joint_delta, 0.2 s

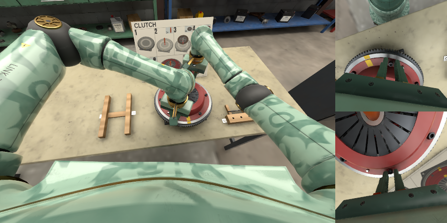R joints 65 7 -44 61 88 -130 -77, 585 -117 82, 0 0 -100, 38 92 0, 16. L joints 97 6 -109 106 110 -85 103, 354 -26 82, 1 0 -100, 37 93 0, 19. Torso joints 350. Base. Camera 128 1 528, 49 1 -87, 2 -100 0

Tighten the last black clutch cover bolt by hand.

R504497495491500508203502 L523485476494506537779498 T501 B500500500
